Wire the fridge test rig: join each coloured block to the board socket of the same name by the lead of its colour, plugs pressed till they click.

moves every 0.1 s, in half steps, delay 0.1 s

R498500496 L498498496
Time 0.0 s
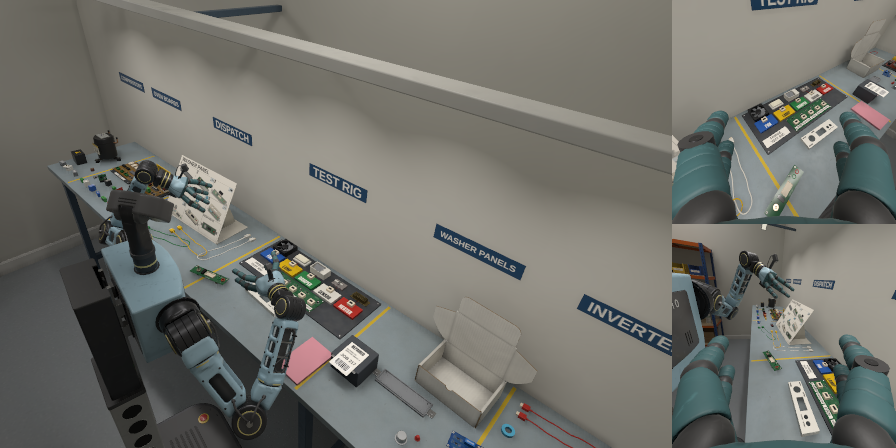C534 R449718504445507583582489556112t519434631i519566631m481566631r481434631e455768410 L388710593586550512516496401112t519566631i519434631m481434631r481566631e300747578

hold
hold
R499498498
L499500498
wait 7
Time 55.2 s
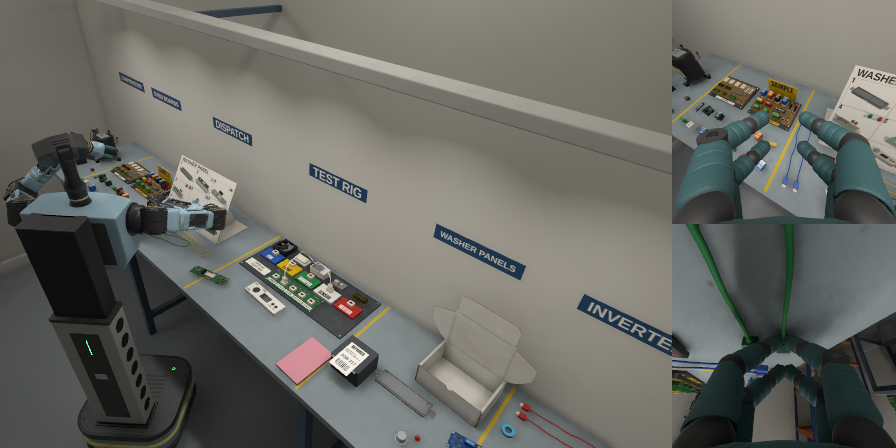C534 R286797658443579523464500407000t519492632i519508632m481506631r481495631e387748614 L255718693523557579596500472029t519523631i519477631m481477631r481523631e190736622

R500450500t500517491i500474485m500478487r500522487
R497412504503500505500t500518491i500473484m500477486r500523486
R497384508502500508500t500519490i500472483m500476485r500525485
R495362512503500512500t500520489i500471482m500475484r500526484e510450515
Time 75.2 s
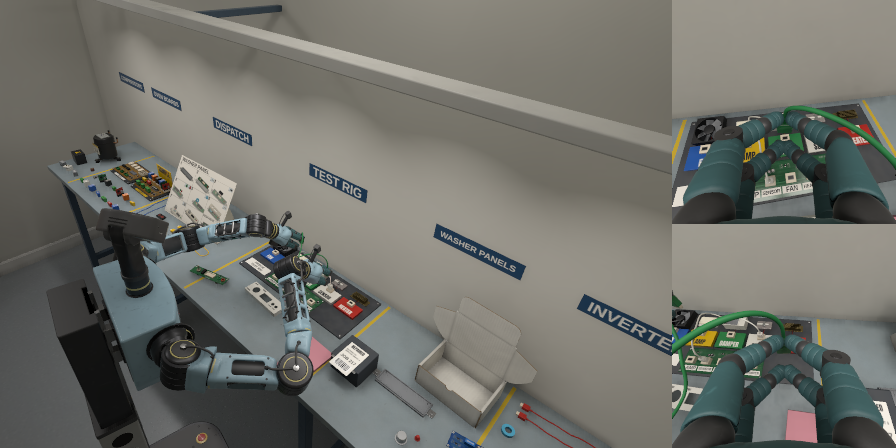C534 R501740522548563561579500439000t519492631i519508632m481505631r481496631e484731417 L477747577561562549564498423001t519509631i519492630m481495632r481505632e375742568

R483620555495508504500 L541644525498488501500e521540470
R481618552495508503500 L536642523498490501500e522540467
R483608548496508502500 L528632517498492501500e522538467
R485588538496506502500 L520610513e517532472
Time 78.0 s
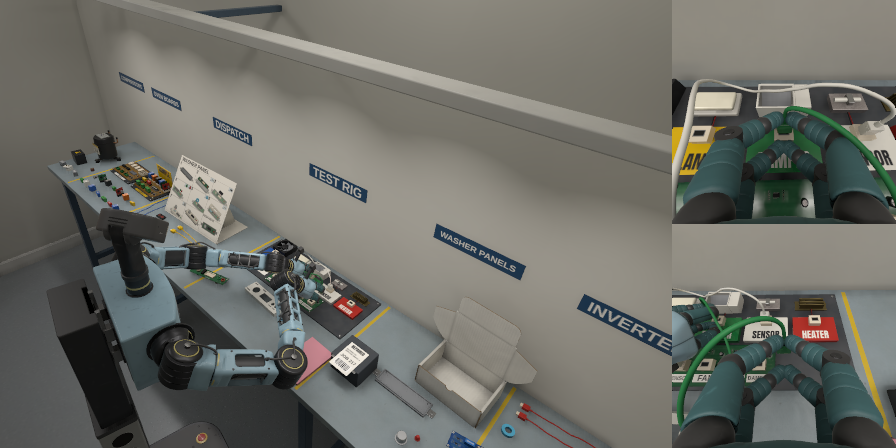C534 R497772537550567555574500433000t519492631i519508632m481505631r481496631e478743431 L486788582555563555572499430001t519509631i519492630m481495632r481505632e379755559

L499514498
L500516500
L500520500
L500524500
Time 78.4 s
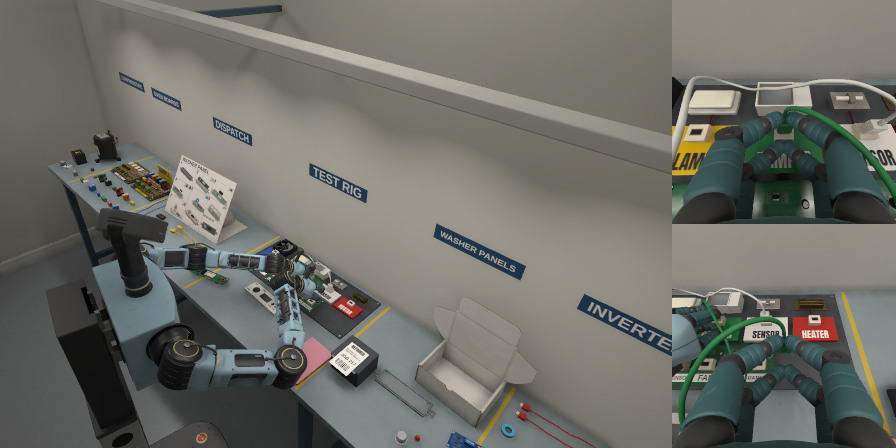C534 R497771537550567555574500433000t519492631i519508632m481505631r481496631e478743431 L486790582555562555572498430001t519509631i519492630m481495632r481505632e380756558

L501526502
L501526502
hold
hold
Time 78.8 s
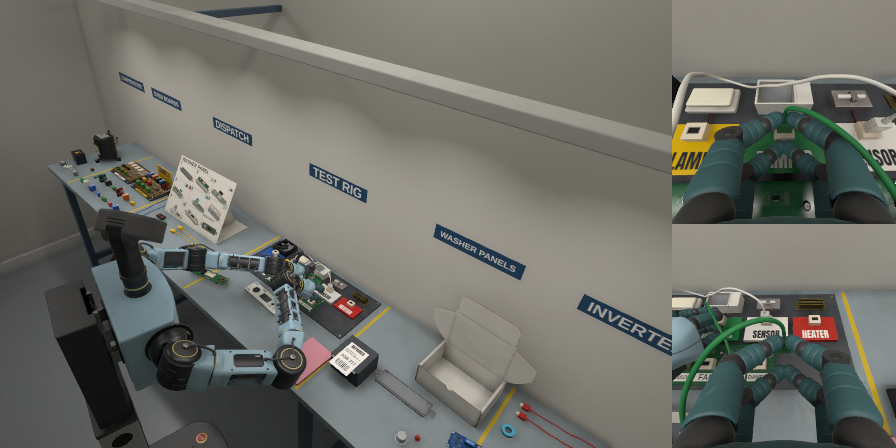C534 R497771537550567555574500433000t519492631i519508632m481505631r481496631e478743431 L486791582555562556572498431001t519509631i519492630m481495632r481505632e380756558

hold
L500508500498500501500t500476486i500534476m500535472r500465473
L499500498500500500500t500486491i500522486m500522484r500478484
L499498498t500502498i500500497m500498496r500502496
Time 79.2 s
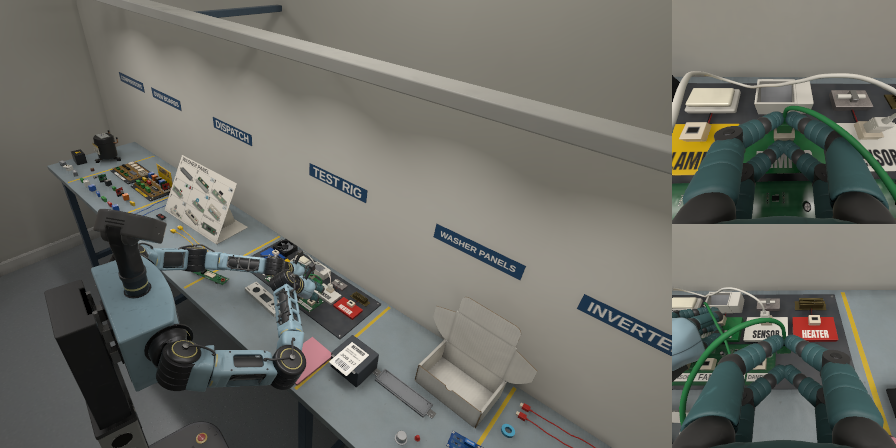C534 R497771537550567555574500433000t519492631i519508632m481505631r481496631e478743431 L486791582555561556572498431001t519509631i519492630m481495632r481505632e380756557

R500502500 L496496497t500512500i500487500m500484499r500516499
R497506504500496500500 L487482486500502500500t500513501i500485501m500484500r500516500
R491516509501492497500 L473462477t500513502i500483503
R483526520502490495500 L458430474500508500500t500505501i500492502r500507501e466486530
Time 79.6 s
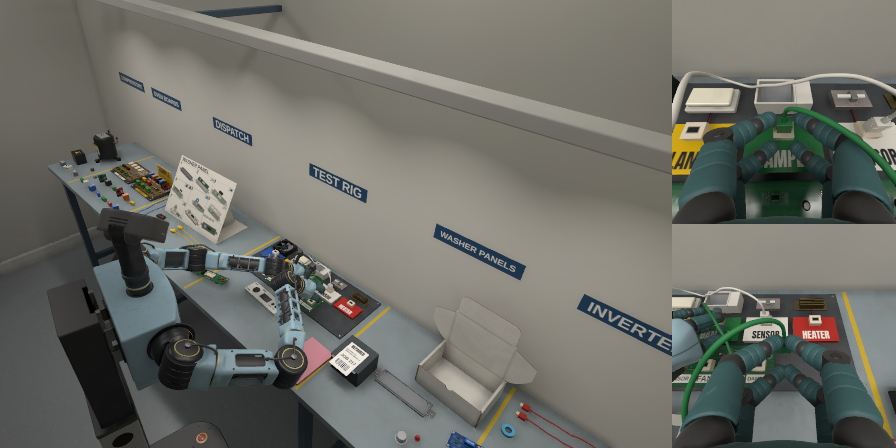C534 R497772537550567555574500433000t519492631i519508632m481505631r481496631e478743431 L486790581556561556572498430021t519520631i519482630m481483631r481517630e379757558

R475538526503490492500 L451404477500514500500t500501500i500498500e458474541
R468544529505494491500 L454384496501520502500t500499500i500501500e453460550
R463548529506500490500 L461374512501526502500t500499500i500502500e455452549
R464548527505506491500 L468372527503530501500t500499500e460446546
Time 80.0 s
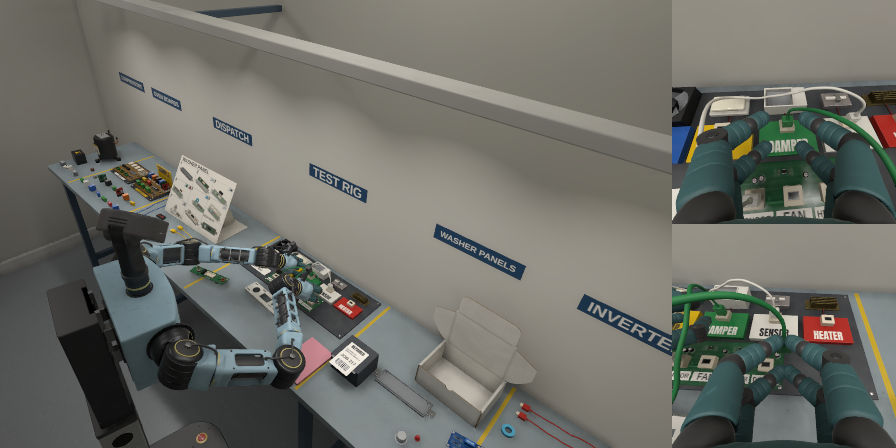C534 R494778542550564558577498437000t519492631i519508632m481505631r481496631e477745433 L479777579559561552567499426029t519522631i519477631m481479631r481521631e373754563

R467546523503510492500 L475378530503530501500e464446540
R474538519502510495500e469532533 L479398526503524501500
R482530513501510497500e471530527 L482422518500518500500
R490518507e479524517 L488452508500512500500
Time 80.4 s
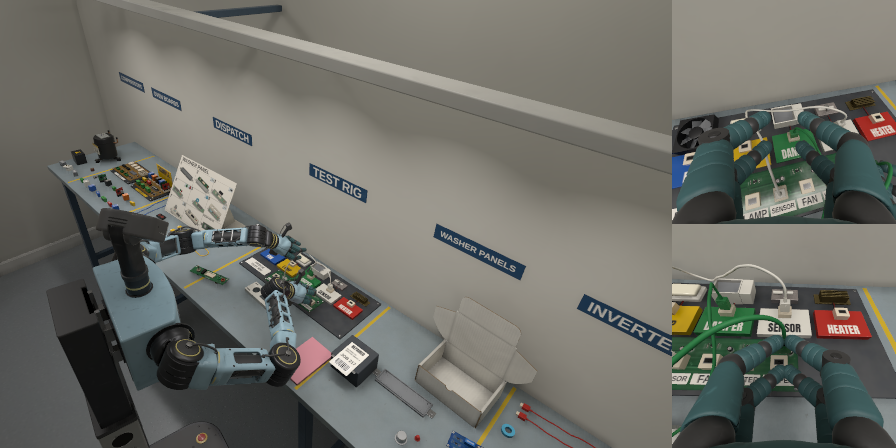C534 R489785546554562557574496433000t519492631i519508632m481505631r481496631e473750438 L476760583566561544556500417027t519522631i519478631m481479631r481521631e367746570

hold
hold
R499500498
hold
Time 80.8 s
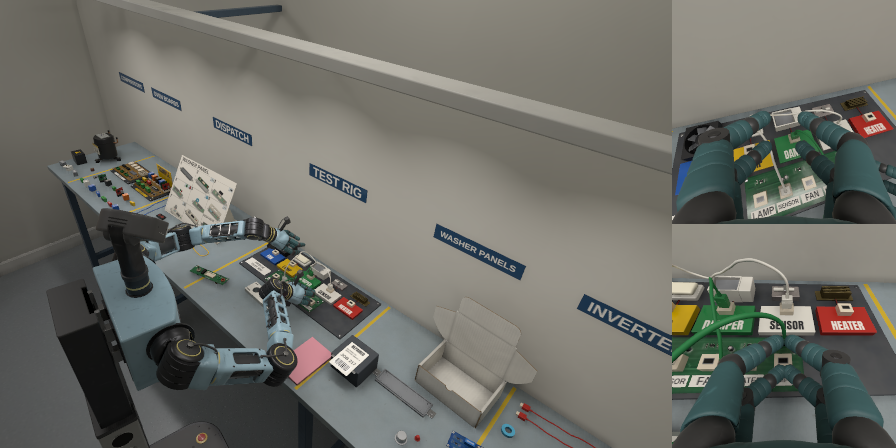C534 R489786546556562556573496431000t519492631i519508632m481505631r481496631e470753440 L475755584567561541552500415027t519522631i519479631m481479631r481521631e365744571

hold
R496500497
R495504494
R493506490499500498500
R492508488
R493510490e492512497
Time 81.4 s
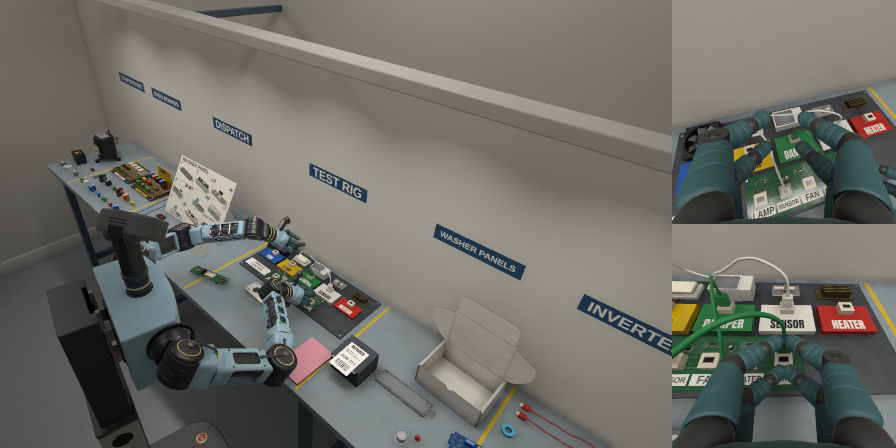C534 R488787546556561556573496431000t519492631i519508632m481505631r481496631e470753440 L475755584567561541552500415027t519522631i519479631m481479631r481521631e365744572

R494512492e489518496
R496512495e486522498
R498512496e487520500
R499512498
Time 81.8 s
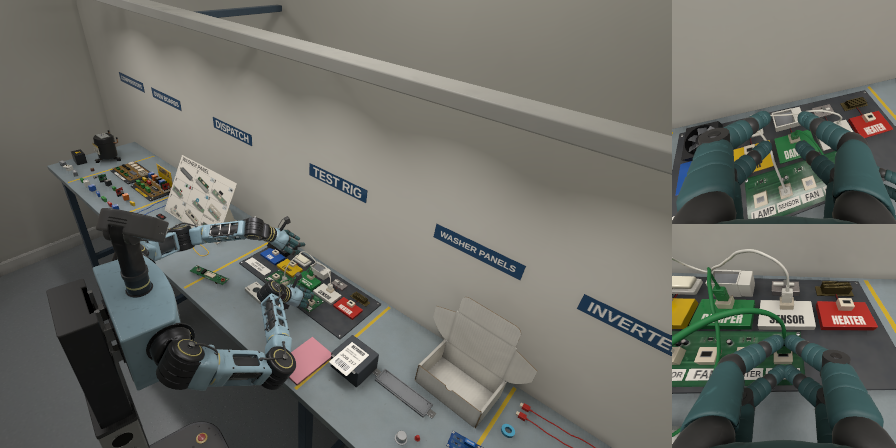C534 R487789545556561555573495431000t519492631i519508632m481505631r481496631e469755439 L475755584567561541552500415027t519522631i519479631m481479631r481521631e365744571

R499512498
R499514498
R499516498
R502520499
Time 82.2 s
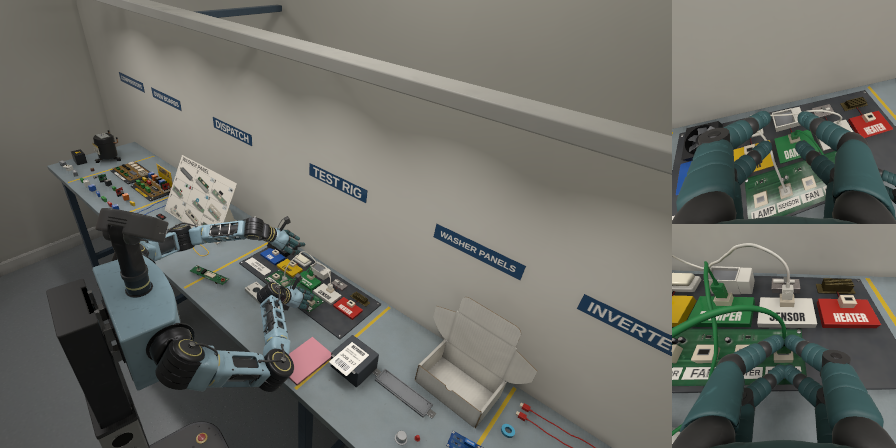C534 R487790545557561555573495431000t519492631i519508632m481505631r481496631e468757439 L475755584567561541552500415027t519522631i519479631m481479631r481521631e365744571

R502522499
R502524499
R502524499
hold
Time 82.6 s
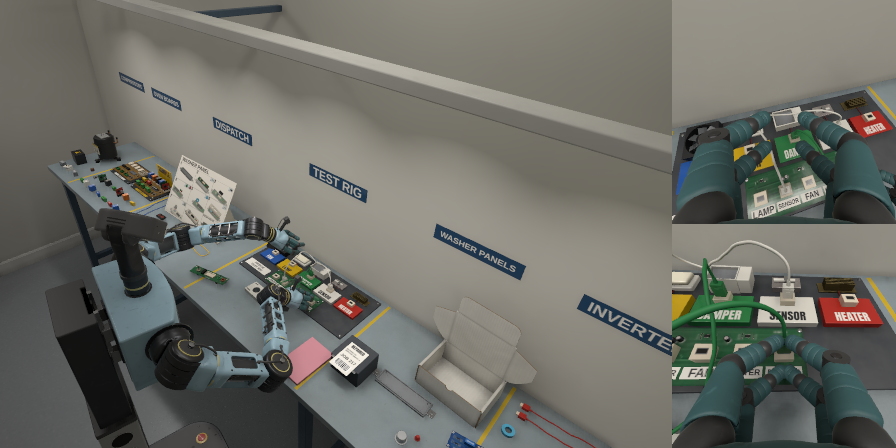C534 R487792545557560556573495431000t519492631i519509633m481505631r481496631e467758439 L474755584568561541552500415027t519522631i519479631m481479631r481521631e365744571

hold
R503516501
hold
hold
R500508500498500501500i500460470 L498490496t500501500i500498500m500498500r500502500
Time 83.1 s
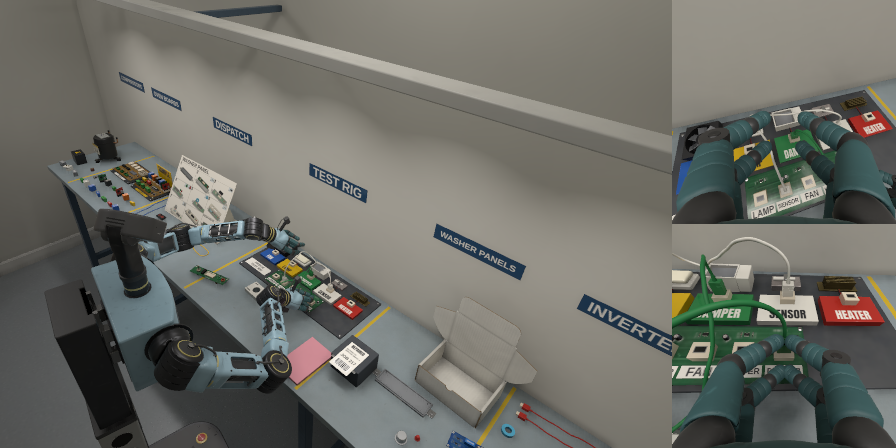C534 R487792545557560556572495431000t520493631i519509633m481505631r481496631e467759439 L474755584568561541552500415027t519522631i519479631m481479631r481521631e365744571

R499502498500500500500t499520488i500467478m500472481r500528480 L495478494500502500500
R499500498t499504496i500488492m500493494r500507494 L490462489
R497496495t499489500i500509498m500512500r500487500e496508495 L486450485500504500500t500501500
R490482485t499486500i500514498m500516500r500483500e497512488 L483440479502504499500
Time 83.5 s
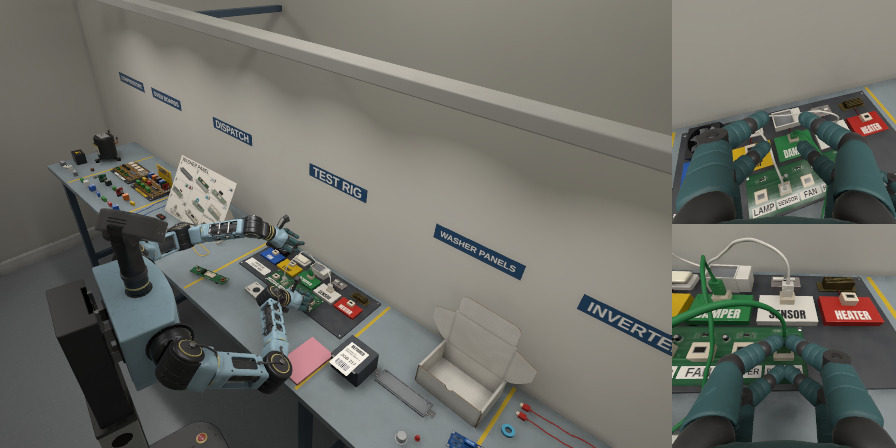C534 R487792545558559556572495431000t519492630i519508632m481506630r481495630e467759438 L474752583568561541552500414029t519523631i519477631m481477631r481523631e365743572

R482462473t499484501i500516500 L482436477502506499500
R482430455t500492501m500509501 L481434476501506497500
R487404442503498501500t500498500i500504500 L484434477501506497500
R498384436e536472456 L484436477
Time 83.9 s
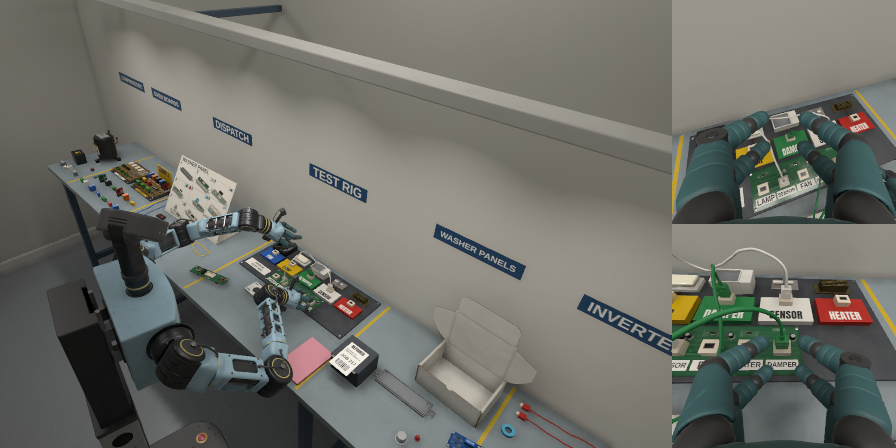C534 R485786541557560556573495431030t519477631i519523631m481520631r481480631e467760436 L471743580569560539549500413030t519523631i519477631m481477631r481523631e364740573

R508376434i500499500e539464457 L485436478502506499500
R518372438t500501500e540456463 L484436477
R524370439502498499500e536454465 L482436477502506499500
R529368441e535450467 L482434477500506500500
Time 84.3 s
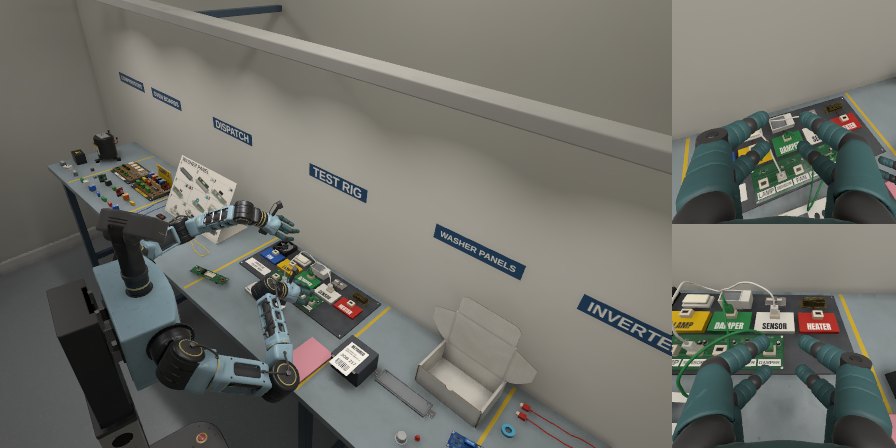C534 R486768532556559558573497432028t519478631i519522631m481521631r481479631e472756429 L469733577571560538547500412030t519523631i519477631m481477631r481523631e365737574

R532368442503498501500i500499500e533448468 L482434477499506498500
R534368443 L482434477499506498500
R537368444503498501500 L483436479501506497500
R538368446 L483436479502506499500
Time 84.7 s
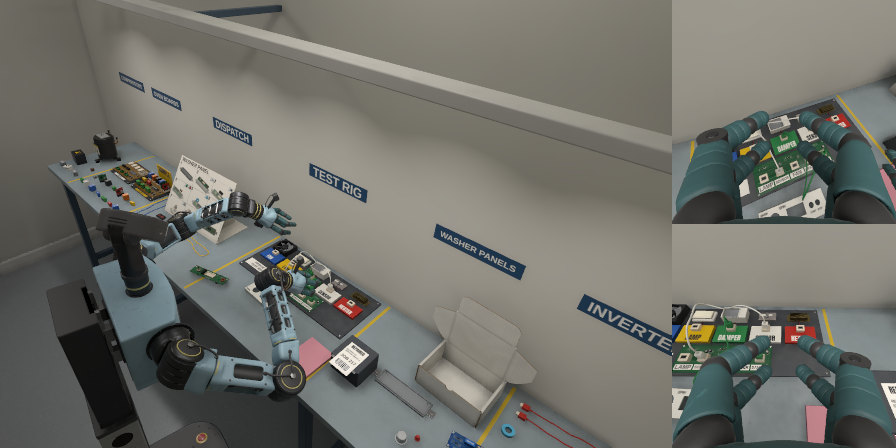C534 R491749523555559559574498433027t519479631i519522631m481521631r481479631e478748424 L467723574572559535544500410030t519523631i519477631m481477631r481523631e366733574

R539370448502498499500e523444480 L482436477502506499500e510468502
R539370448502498499500e523438480 L482434477
R538370446502498499500e522430481 L482434477501506497500
R536370447503498501500e519430480 L482436477
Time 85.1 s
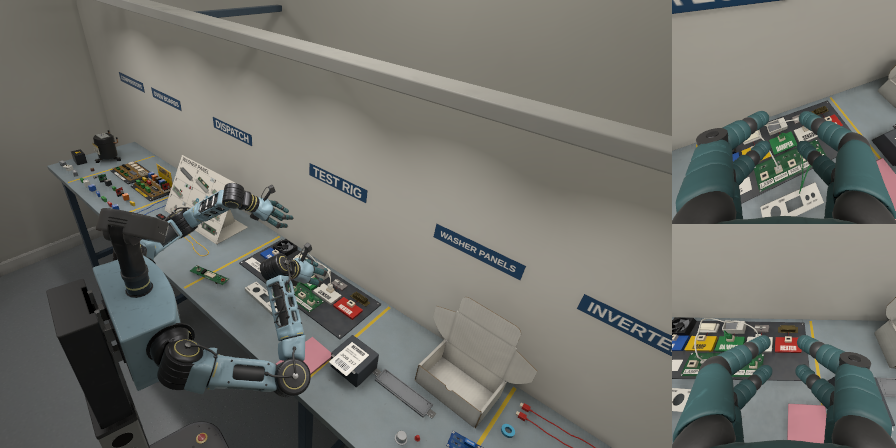C534 R497729516554558560575498434027t519479631i519521631m481521631r481479631e481740421 L464714571574559534541500409030t519523631i519477631m481477631r481523631e367729575

R535370445503498501500 L481436480502506499500
R532376447503498501500 L483438479500506500500
R529384450503498501500 L484442481
R520406459 L488452484499504498500
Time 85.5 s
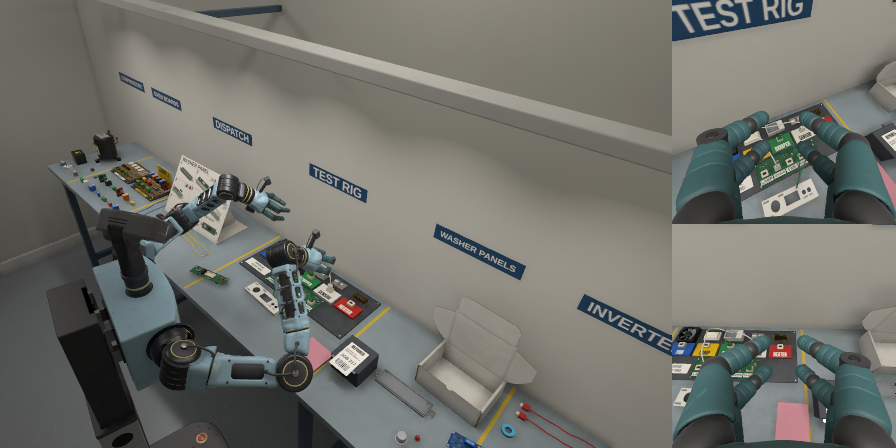C534 R503710508553558562576500435027t519479631i519521631m481521631r481479631e484730418 L462704568575558532539500408030t519523631i519477631m481477631r481523631e369724575

R514428469502498499500 L489464487
R507456479 L492478493
hold
hold
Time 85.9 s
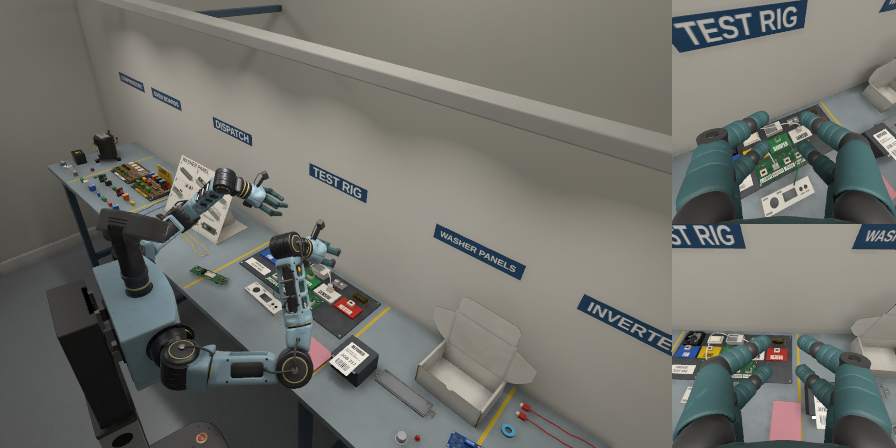C534 R505699503553557563576500436027t519479631i519521631m481521631r481479631e484724418 L460699566576558530537500407030t519523631i519477631m481477631r481523631e370721574

hold
R497498499
R497498499
hold
B501504502
B503510504
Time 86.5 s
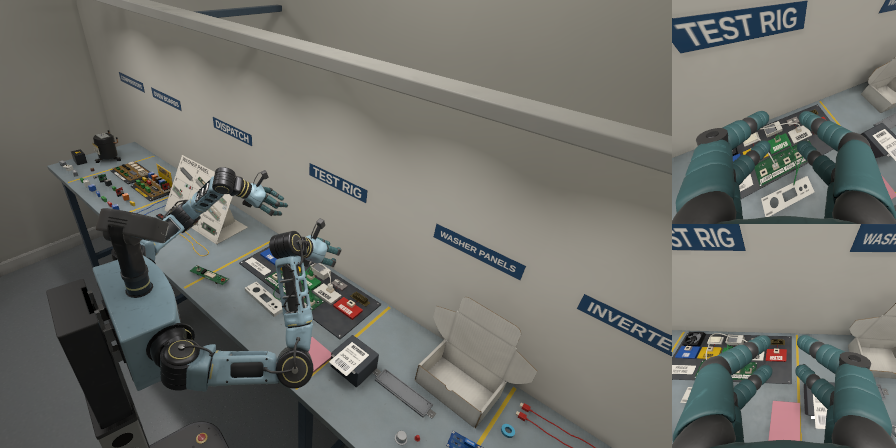C534 R505698503553557563576500436027t519479631i519521631m481521631r481479631e484723417 L460699566576558530537500407030t519523631i519477631m481477631r481523631e371721574

B505518507
B506525510
B508533514
B509539517
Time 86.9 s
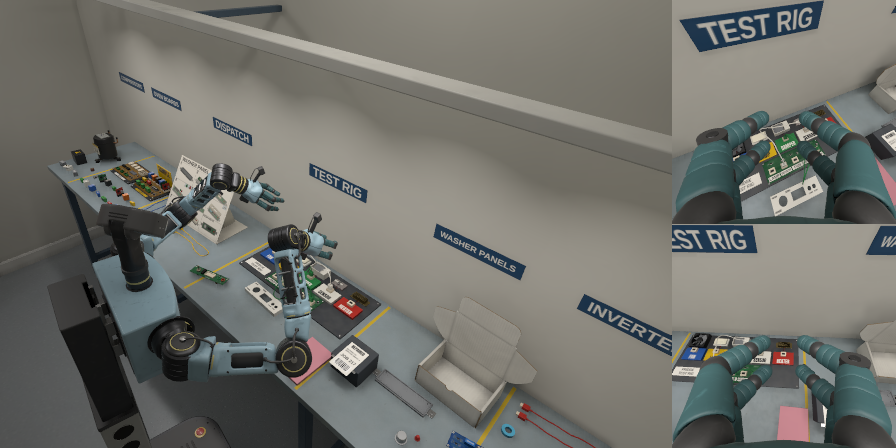C534 R502699513551557564578500437027t519479631i519521631m481521631r481479631e483723426 L455699576575558532540500408030t519523631i519477631m481477631r481523631e366721580

B511545519
B512551521
B514556524
B514561526
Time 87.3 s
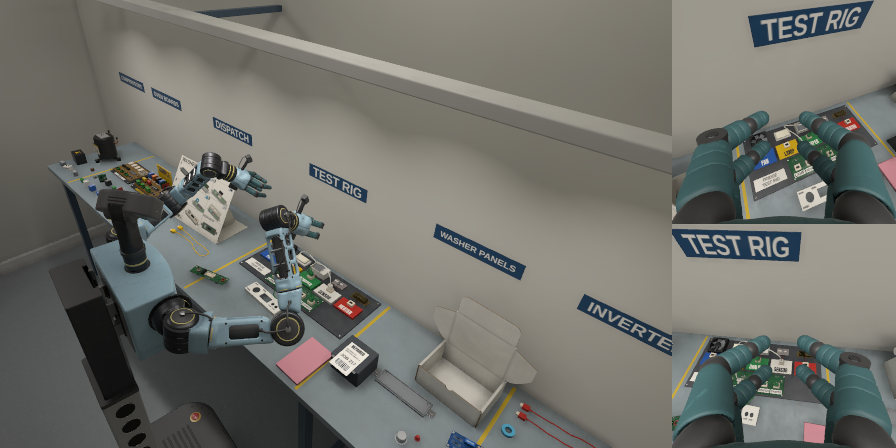C534 R490699539548557567581500442027t519479631i519521631m481521631r481479631e477723449 L440699599573558537545500411030t519523631i519477631m481477631r481523631e352721597

B515564527
B516567528
B517569530
B517571530
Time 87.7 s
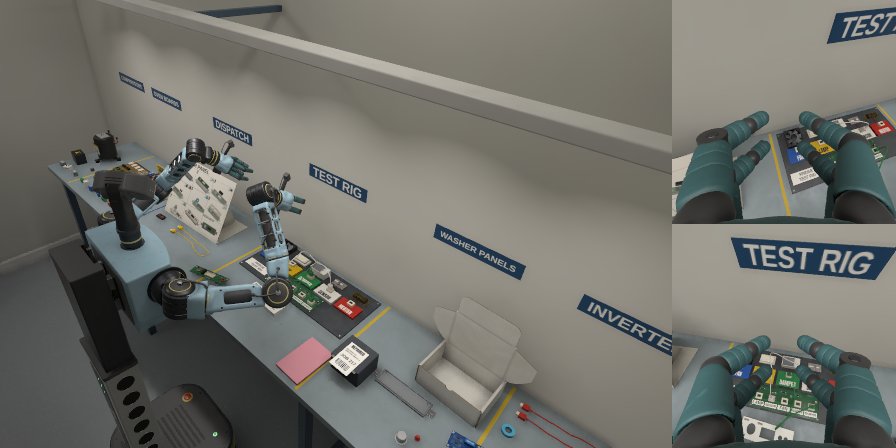C534 R471698574542557570586500449027t519479631i519521631m481521631r481479631e466723482 L417699630570558542552500414030t519523631i519477631m481477631r481523631e330721620

B516572530
B516572530
B516570530
B516568529
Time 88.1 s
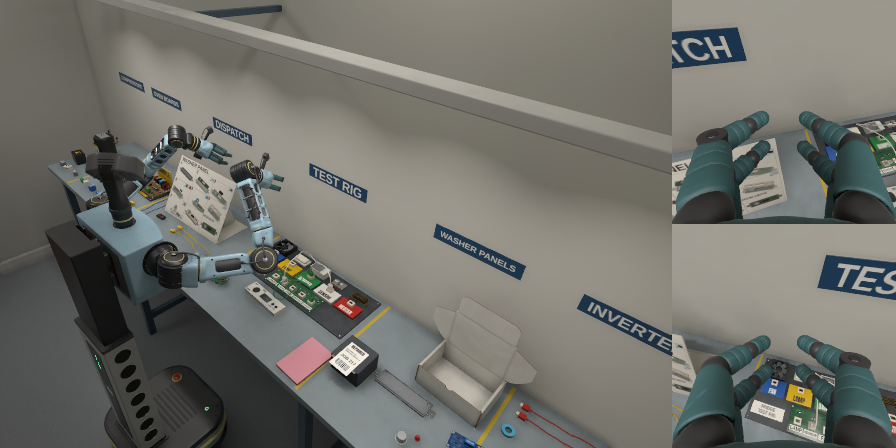C534 R448699611536557574590500456027t519479631i519521631m481521631r481479631e451723519 L389699662566558548559500419030t519523631i519477631m481477631r481523631e303721644

B516566528
B515562526
B514558524
B512553522
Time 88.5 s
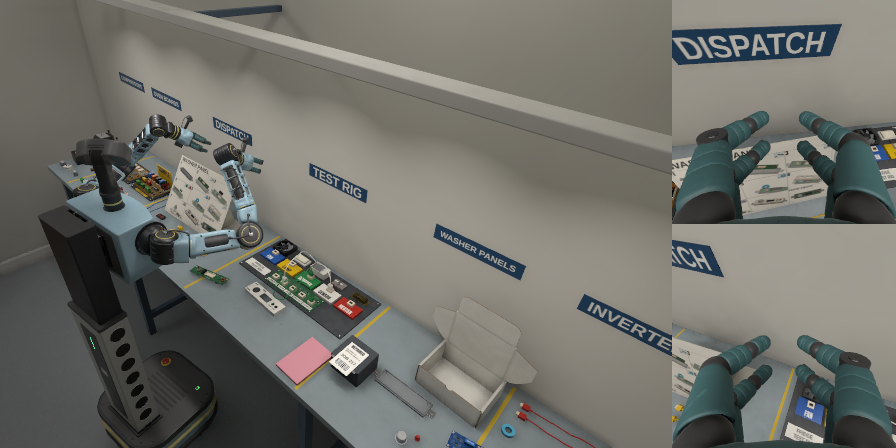C534 R424699643530557576593500463027t519479631i519521631m481521631r481479631e434723551 L361699688562558553565499424030t519523631i519477631m481477631r481523631e277721664

B511548520
B510541518
B509535515
B507528512
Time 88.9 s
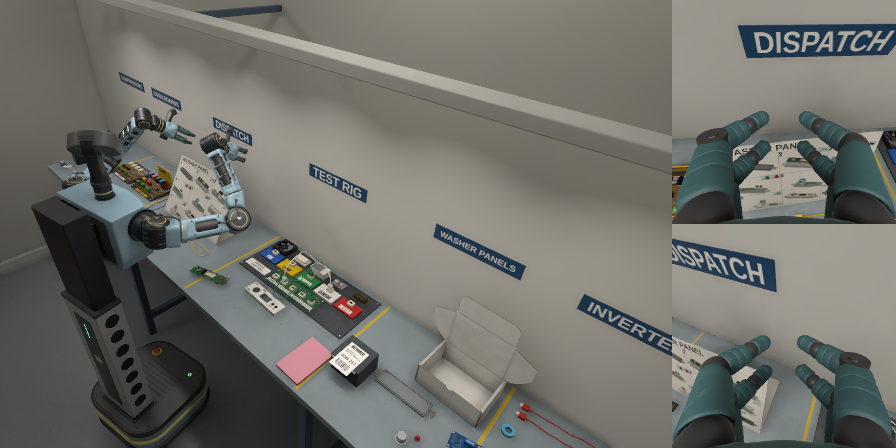C534 R405698663526557578595500469027t519479631i519521631m481521631r481479631e420723574 L340699706559557556569499428030t519523631i519477631m481477631r481523631e256721678

B505521509
B504513506
B502506503
hold
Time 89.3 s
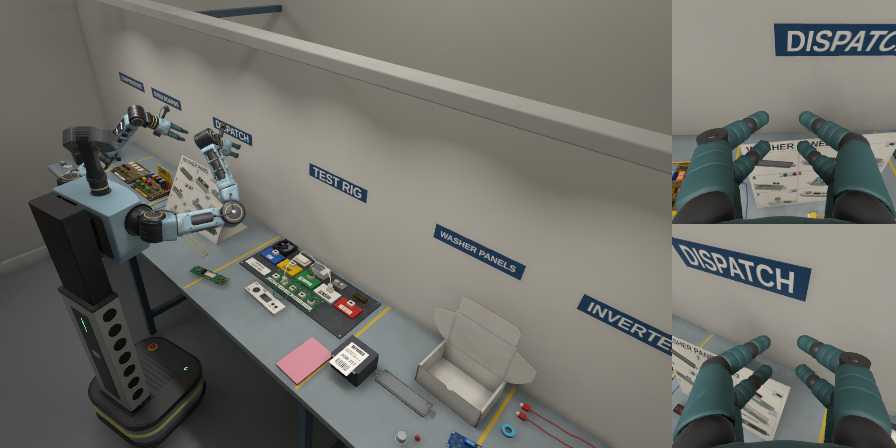C534 R397698672524557578596500471027t519479631i519521631m481521631r481479631e413723584 L331699712558557558571499430030t519523631i519477631m481477631r481523631e246721684

hold
hold
hold
hold
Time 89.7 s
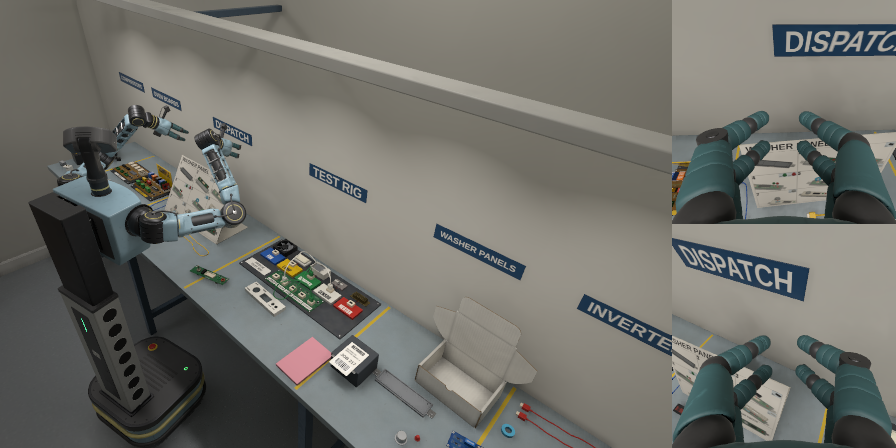C534 R398698671524557579596500471027t519479631i519521631m481521631r481479631e412723585 L332699712558557558571500430030t519523631i519477631m481477631r481523631e246721684

R485502505498492492500
R469504510495480485500
R448508517494466474500
R429512524490454465500
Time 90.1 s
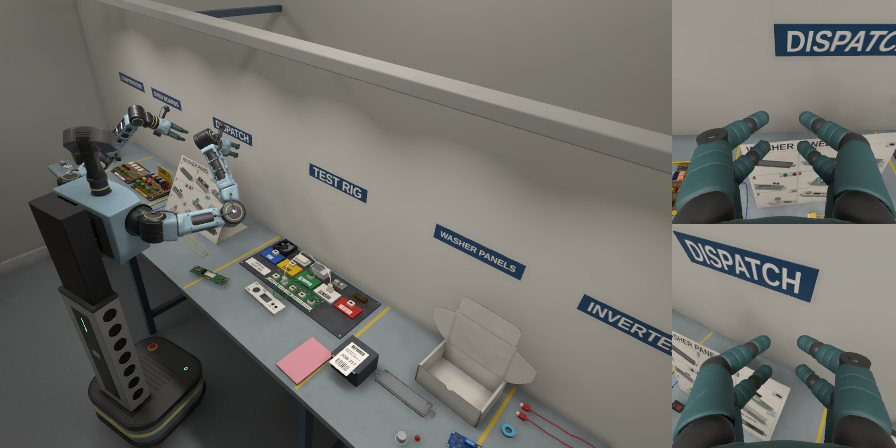C534 R396699673522557579597496476027t519479631i519521631m481521631r481479631e412723585 L332699712558558558571500430030t519523631i519477631m481477631r481523631e246721684

R417516527489448459500
R411516528490444456500
R408518525491442455500
R409520522491440455500
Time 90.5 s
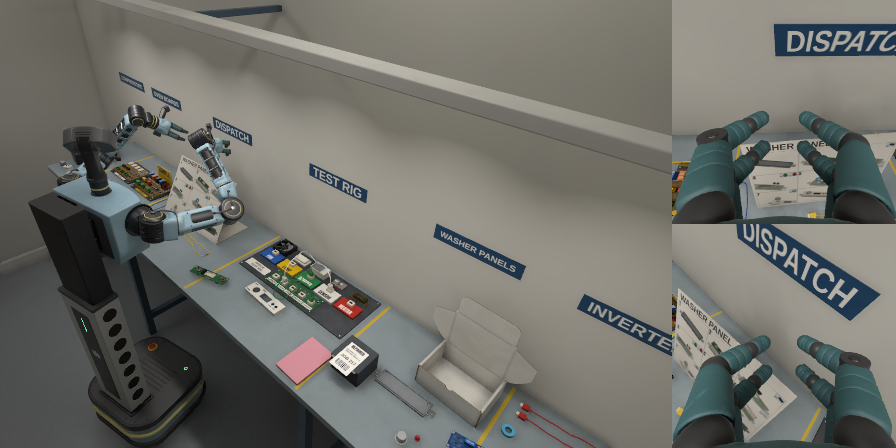C534 R384701677513558580597474503027t519479631i519521631m481521631r481479631e410723589 L332699712558558558571500430030t519523631i519477631m481477631r481523631e246721684

R409524518493440454500
R410526515493440454500
R410526513493440454500
R411528510493440454500e483492524
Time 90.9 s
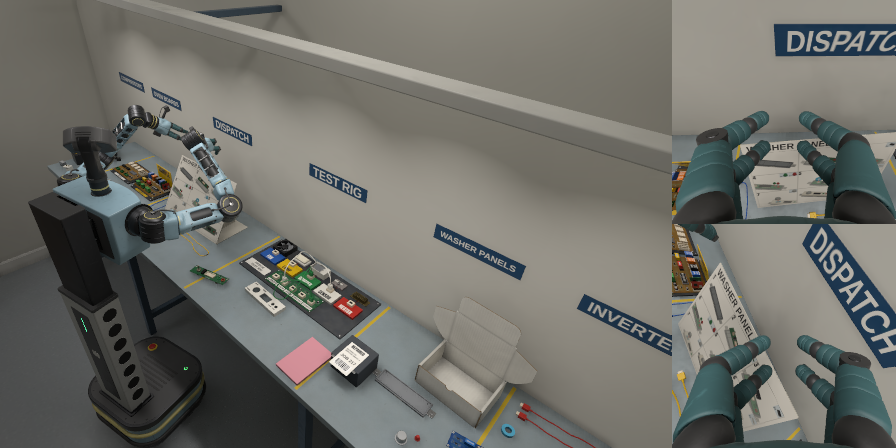C534 R370705681502560580582453533027t519479631i519521631m481521631r481479631e408722593 L332699712558558558571500430030t519523631i519477631m481477631r481523631e246721684

R414530506494440456500e486490520
R415534504496440455500
R416536501497440457500
R417536498497440457500
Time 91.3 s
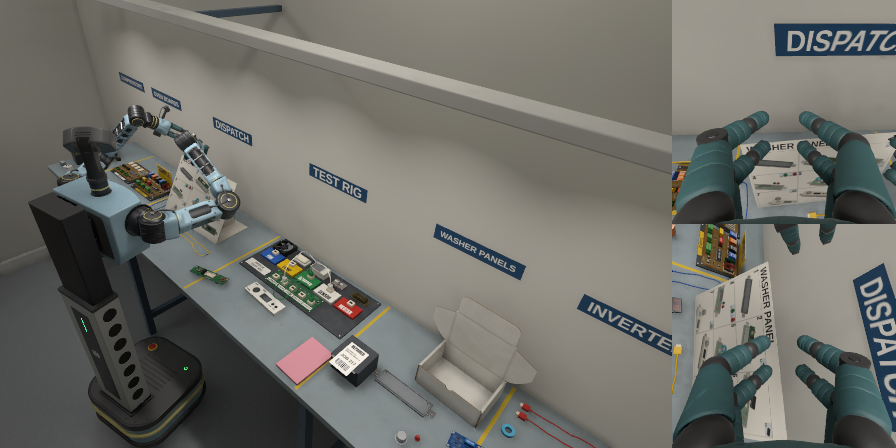C534 R356710682493563577555438556027t519479631i519521631m481521631r481479631e405721597 L331699712558558558571500430030t519523631i519477631m481477631r481523631e246721684

R418538496499438458500
R420542492499438458500
R423544489499438458500
R427546487499438458500
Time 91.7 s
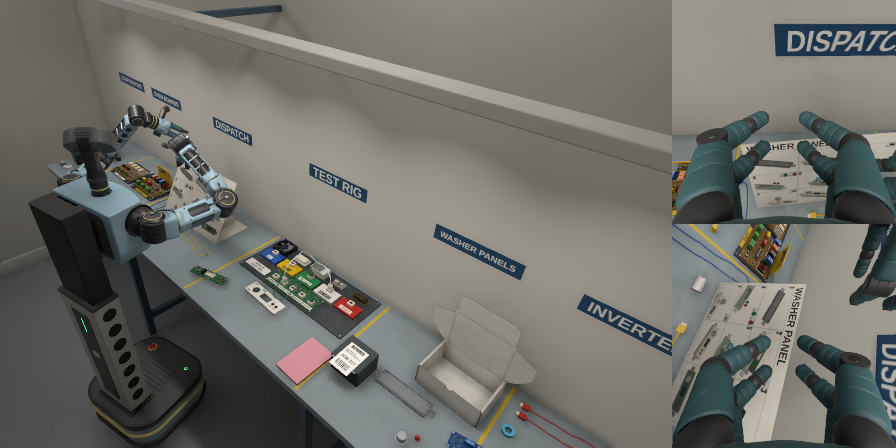C534 R344716682483567573519430569027t519479631i519521631m481521631r481479631e402721600 L331699712558558558571500430030t519523631i519477631m481477631r481523631e246721684

R429548483499438458500
R431548482500438460500
R435550481501436462500
R438552479501436462500
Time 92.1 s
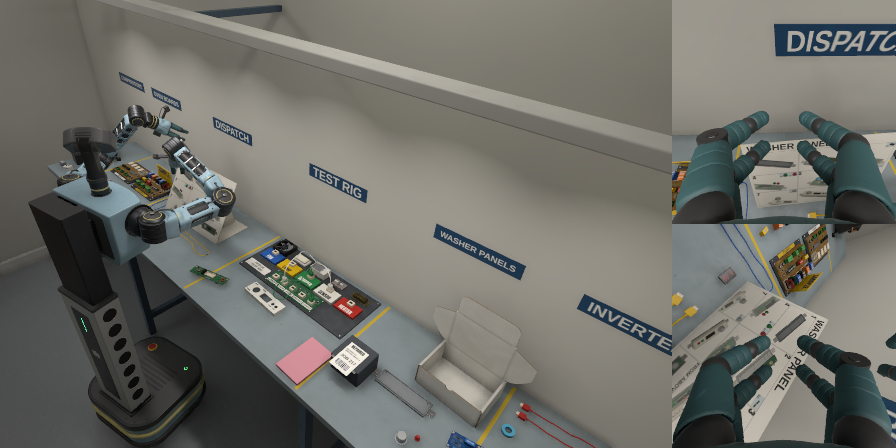C534 R332724680476571566481430569027t519479631i519521631m481521631r481479631e399721603 L331699712558558558571500430030t519523631i519477631m481477631r481523631e246721684

R442556477503436461500
R445558474504436462500
R450560471504436462500
R454560469503434465500
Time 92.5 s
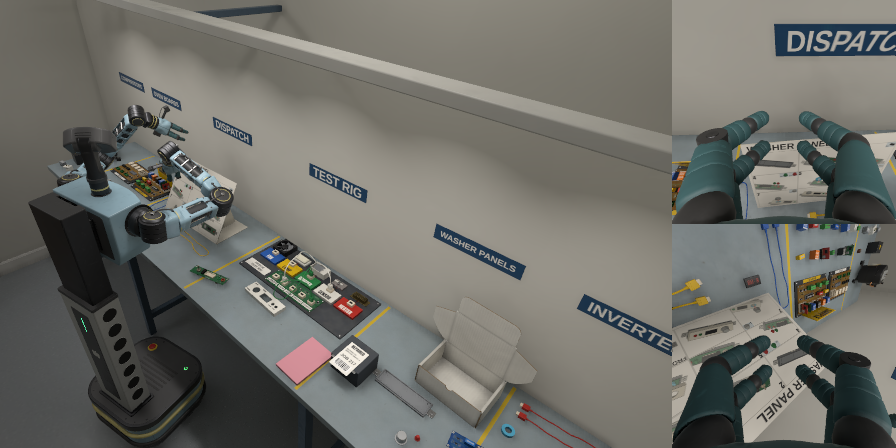C534 R324732677470576558446437555027t519479631i519521631m481521631r481479631e397723605 L331699712558558558571500430030t519523631i519477631m481477631r481523631e246721684

R458562469503434465500
R464564468505434464500
R469564468506434466500e496510502
R475566468507432468500
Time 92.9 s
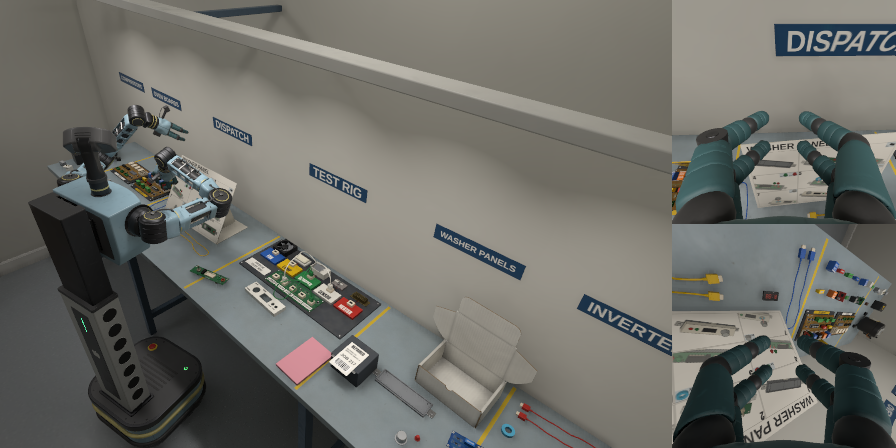C534 R317742672467581548420449531027t519479631i519521631m481521631r481479631e395725607 L331699712558558558571500430030t519523631i519477631m481477631r481523631e246721684

R482566467507432468500
R488570466507432468500
R495570467507432470500
R500572469507432470500
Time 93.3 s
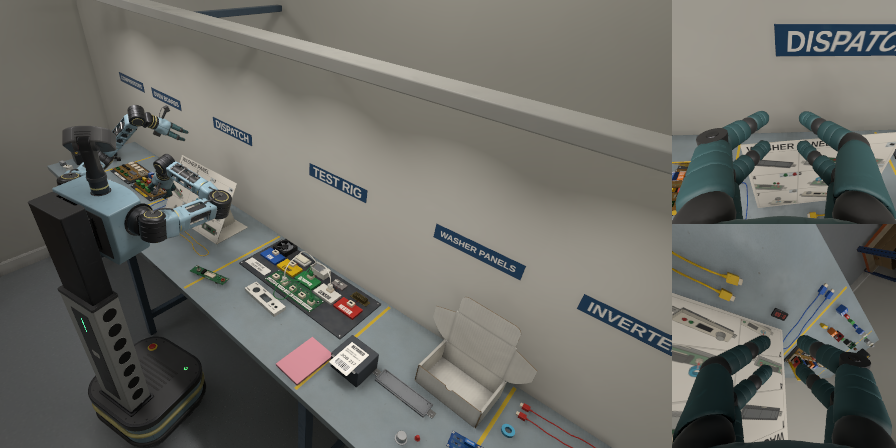C534 R314753668466585539407463498027t519479631i519521631m481521631r481479631e395727607 L331699712558557558571500430030t519523631i519477631m481477631r481523631e246721684

R509572469508432471500
R516574470510432471500
R526576472510432471500
R534576474512432470500
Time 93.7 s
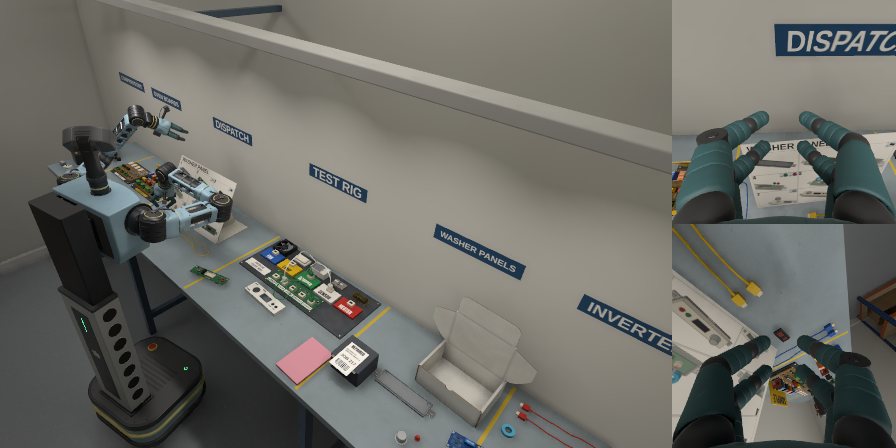C534 R315764663466589531410479463027t519479631i519521631m481521631r481479631e396730605 L331699712558558558571500430030t519523631i519477631m481477631r481523631e246721684

R542580477511436472500
R547580482512440474500
R542572486510452480500
R531560491508466485500
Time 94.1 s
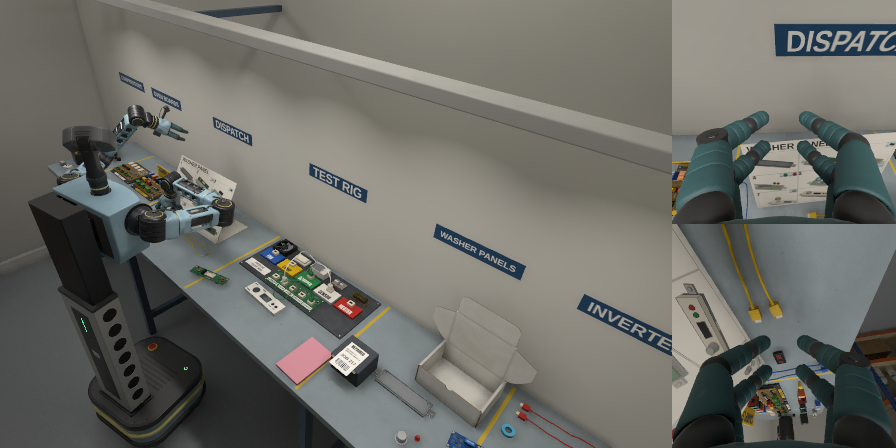C534 R321776660470592526425494434027t519479631i519521631m481521631r481479631e399733602 L331699712558558558571500430030t519523631i519477631m481477631r481523631e246721684

R520540495505480491500
hold
R505508496501496497500
hold
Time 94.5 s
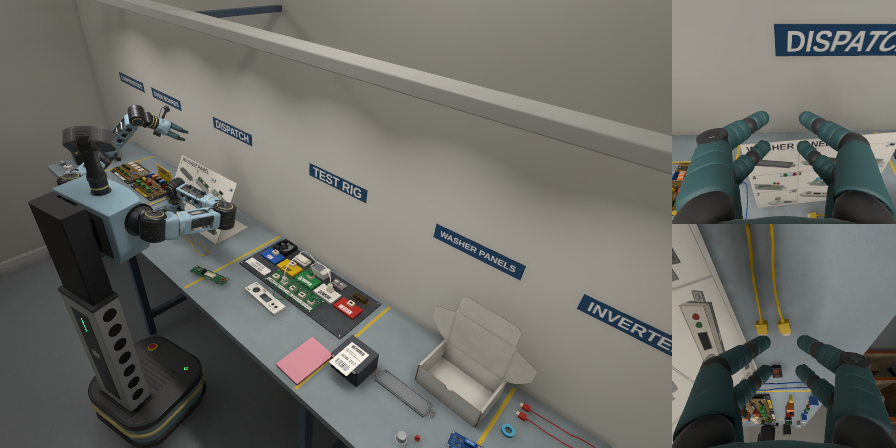C534 R325783660472593525433499426027t519479631i519521631m481521631r481479631e401735599 L331699712558558558571500430030t519523631i519477631m481477631r481523631e246721684

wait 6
R502498499
hold
hold
hold
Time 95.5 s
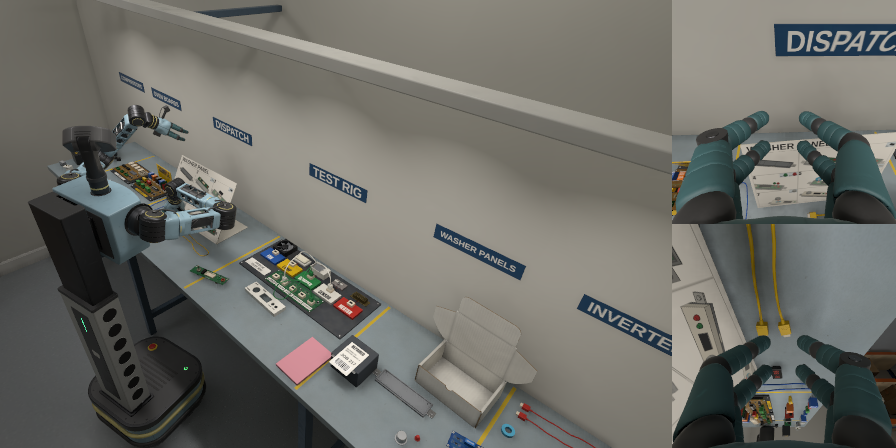C534 R325783660472593525433500425027t519479631i519521631m481521631r481479631e401735599 L331699712558558558571500430030t519523631i519477631m481477631r481523631e246721684

hold
R499506498504496505500t500503499i500497499m500496499r500504499
R499516498506490508500t500511496i500484495m500484494r500516495
R500528500512482514500t500504499i500495499m500494499r500505499
R503536501513474518500t500512496i500482493m500482493r500517493
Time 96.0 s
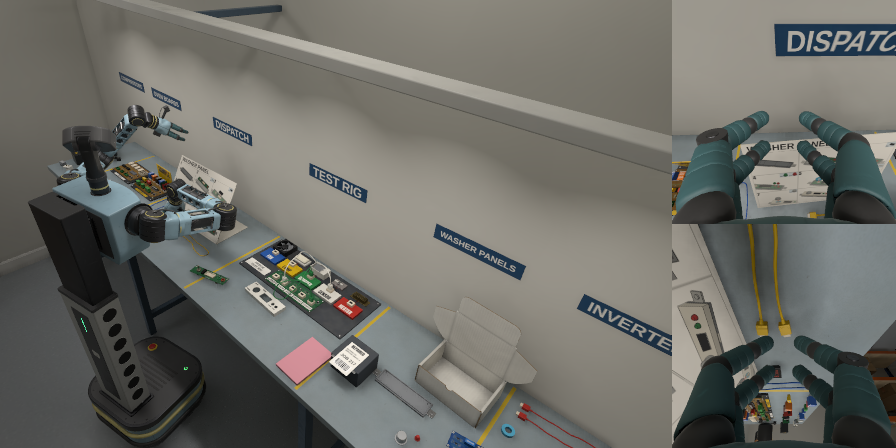C534 R325784660469592525435500424014t519484629i519515629m481514629r481486629e401735598 L331699712558558558571500430030t519523631i519477631m481477631r481523631e246721684

R503538501515472522500t500496503i500506503m500507503r500494503
R501538502515474522500t500495502
R499536503513478518500r500490504
R496534502512484516500t500497501
